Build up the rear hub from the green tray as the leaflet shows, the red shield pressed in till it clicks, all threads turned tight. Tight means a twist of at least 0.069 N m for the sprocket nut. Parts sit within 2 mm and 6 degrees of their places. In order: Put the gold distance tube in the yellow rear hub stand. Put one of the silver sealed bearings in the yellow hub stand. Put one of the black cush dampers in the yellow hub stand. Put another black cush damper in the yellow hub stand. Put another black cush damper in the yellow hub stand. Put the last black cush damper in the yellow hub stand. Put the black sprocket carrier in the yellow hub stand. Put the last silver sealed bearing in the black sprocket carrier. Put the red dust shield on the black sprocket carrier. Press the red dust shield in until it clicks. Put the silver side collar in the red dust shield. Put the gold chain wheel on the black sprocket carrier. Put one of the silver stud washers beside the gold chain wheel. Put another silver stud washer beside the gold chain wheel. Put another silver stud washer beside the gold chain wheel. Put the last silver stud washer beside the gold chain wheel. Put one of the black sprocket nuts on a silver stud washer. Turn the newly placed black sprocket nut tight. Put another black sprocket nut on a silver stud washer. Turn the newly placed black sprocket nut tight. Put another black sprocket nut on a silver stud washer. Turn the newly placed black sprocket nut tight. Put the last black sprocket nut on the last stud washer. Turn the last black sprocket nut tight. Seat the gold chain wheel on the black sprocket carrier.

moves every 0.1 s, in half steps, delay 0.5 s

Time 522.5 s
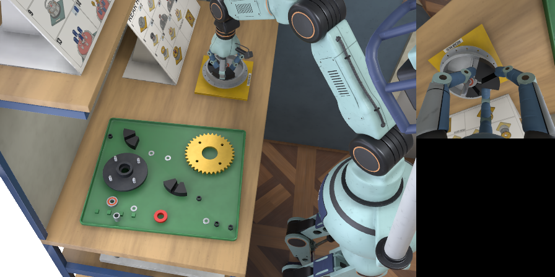C554 R516792532500600499407500464039t500472646i524513647m476514646e566688474

hold
hold
hold
hold
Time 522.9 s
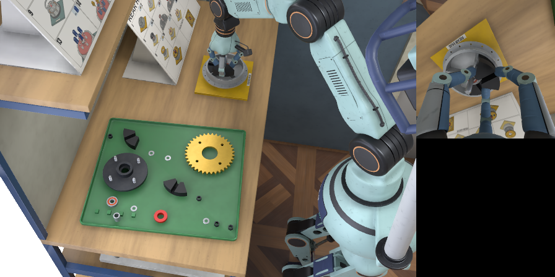C554 R515793534500600499406500465039t500472646i524513647m476514646e565690476

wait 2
R500500500501498499500
hold
R500504500
R500510500
R500514500i497497499
